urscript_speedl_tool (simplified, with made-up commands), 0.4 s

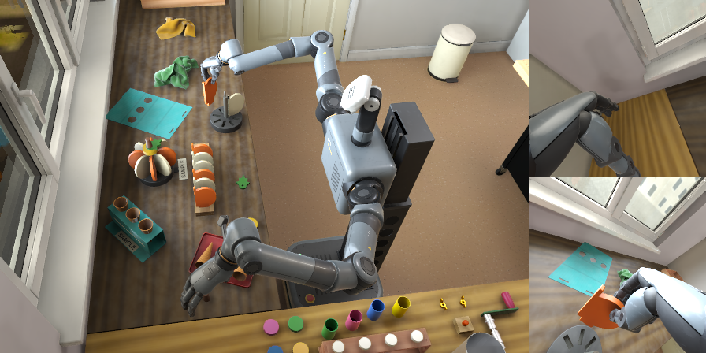R -198 1304 1555, -2 100 -1, -83 -1 55, 4, tips 16 37 123, 24 57 125, 6 57 124, -13 42 57. L -121 1116 504, 0 100 0, 83 0 56, 96, tips 17 13 122, 29 -106 123, 6 -107 125, -18 -107 121. Base. Camera 1541, 2 78 62, 100 -3 0

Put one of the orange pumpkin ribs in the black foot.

right: speedl(in_tool([-0.193, -0.051, 0.091, 0.01, 0.00, -0.67]), a=5)
right: rq_move(255)
right: set_thumb([0.000, 0.000, 0.000])
right: set_index([0.000, 0.000, 0.000])
right: set_middle([0.000, 0.000, 0.000])
right: set_ring([0.000, 0.000, 0.000])
left: speedl(in_tool([0.000, 0.000, 0.000, 0.00, 0.00, 0.00]), a=5)
left: rq_move(0)
left: set_thumb([0.000, 0.000, 0.000])
left: set_index([0.000, 0.000, 0.000])
left: set_middle([0.000, 0.000, 0.000])
left: set_ring([0.000, 0.000, 0.000])
set_base([0.000, 0.000, 0.000])
